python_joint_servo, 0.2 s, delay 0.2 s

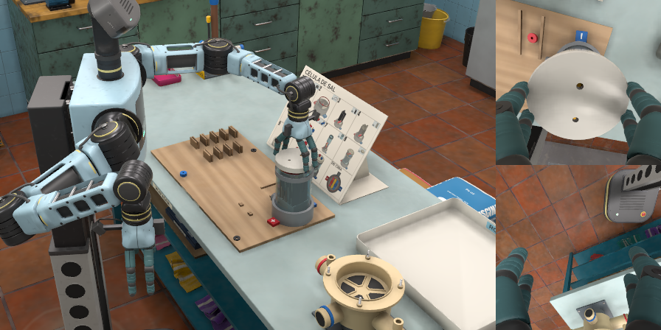R joints 109 147 -80 136 -86 115 79, 132 -491 318, 0 0 -100, 0 100 0, 112, tips 19 -66 131, 19 66 131, -19 66 131, -19 -66 131. L joints 89 17 -94 67 -88 86 -3, 556 72 224, -2 -1 -100, 61 -79 0, 107, tips 19 61 132, 19 -63 131, -19 -63 131, -19 61 132. Torso joints 825. Base. Camera 248 -1570 1248, 8 84 -53, 100 -10 0
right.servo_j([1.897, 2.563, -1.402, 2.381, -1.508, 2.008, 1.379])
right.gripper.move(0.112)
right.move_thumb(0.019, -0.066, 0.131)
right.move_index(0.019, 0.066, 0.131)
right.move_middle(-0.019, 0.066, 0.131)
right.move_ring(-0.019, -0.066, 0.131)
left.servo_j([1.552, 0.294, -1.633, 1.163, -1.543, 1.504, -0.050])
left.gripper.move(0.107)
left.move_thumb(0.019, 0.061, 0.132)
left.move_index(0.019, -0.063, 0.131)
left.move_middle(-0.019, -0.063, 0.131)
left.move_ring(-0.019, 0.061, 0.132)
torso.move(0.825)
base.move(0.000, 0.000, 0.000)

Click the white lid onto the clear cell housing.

left.servo_j([1.534, 0.292, -1.641, 1.160, -1.553, 1.485, -0.051])
left.gripper.move(0.093)
left.move_thumb(0.018, 0.024, 0.134)
left.move_index(0.022, -0.003, 0.128)
left.move_middle(-0.016, -0.003, 0.128)
left.move_ring(-0.016, 0.006, 0.130)
